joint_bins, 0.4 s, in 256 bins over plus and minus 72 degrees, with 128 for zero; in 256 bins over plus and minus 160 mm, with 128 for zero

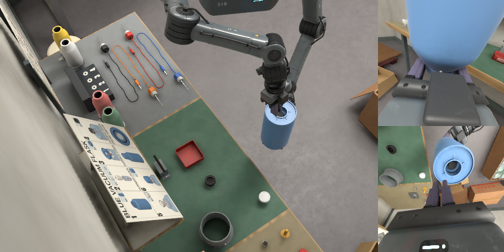R joints 111 0 -108 88 -66 13 144, 484 87 359, 14 11 -98, -60 80 0, 11. L joints -7 16 -38 70 20 31 20, 461 109 34, 92 -39 0, -39 -92 1, 67. Torso joints 499. Camera 1210 -149 1627, -48 -6 -88, 4 100 -9

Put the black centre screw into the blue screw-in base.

128 159 114 153 164 96 55 137 128 128 128 128 128 128 127 160 128
